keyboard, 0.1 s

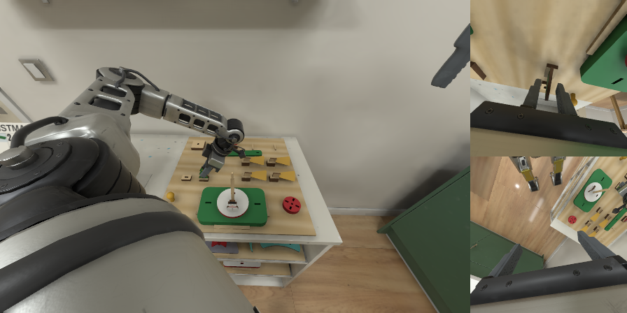R 231 36 110, 0 100 0, -69 0 72, 110. L -115 437 408, -53 85 2, -3 0 -100, 30. Base. Head 46 42. Camera 498, 0 67 74, 100 0 0

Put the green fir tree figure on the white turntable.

L> x30
